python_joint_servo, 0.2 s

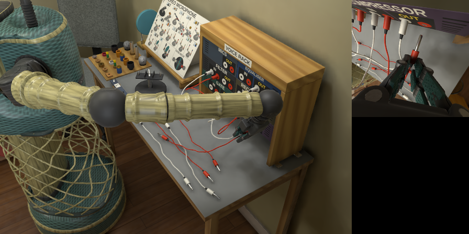R joints 109 31 60 58 -42 -91 -20, 910 -255 949, -27 33 -90, 57 -70 -43, 13. Torso joints 530. Camera 834 -1209 1827, -13 75 -65, 99 15 -3
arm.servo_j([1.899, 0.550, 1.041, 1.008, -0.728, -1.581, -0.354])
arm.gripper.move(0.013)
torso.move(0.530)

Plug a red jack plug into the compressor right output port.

arm.servo_j([1.896, 0.542, 1.041, 0.996, -0.726, -1.584, -0.357])
arm.gripper.move(0.000)
